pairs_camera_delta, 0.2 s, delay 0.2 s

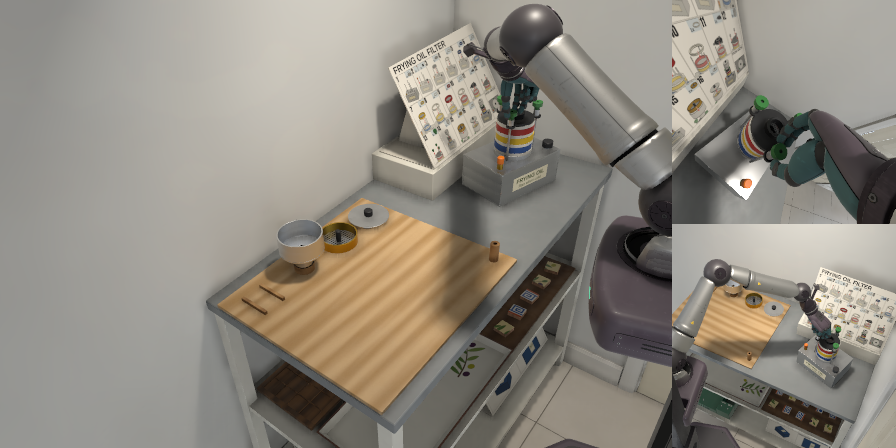R 456 -291 1453, 7 82 57, 71 -44 54, 29, tips 17 25 124, 23 68 125, 6 69 125, -10 42 59, -22 41 53. Base. Camera 1769, -8 -81 -59

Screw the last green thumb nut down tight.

position x=-2 y=+1 z=+0 rotation rx=-3.1 ry=-38.8 rz=-28.4 grip=+1 thumb thumb_x=-1 thumb_y=+0 thumb_z=+1 index index_x=+0 index_y=+2 index_z=+0 middle middle_x=+0 middle_y=+0 middle_z=+0 ring ring_x=+0 ring_y=-3 ring_z=+6 little little_x=+1 little_y=-2 little_z=+5 | base forward=+0 left=+0 turn_left=+0.0
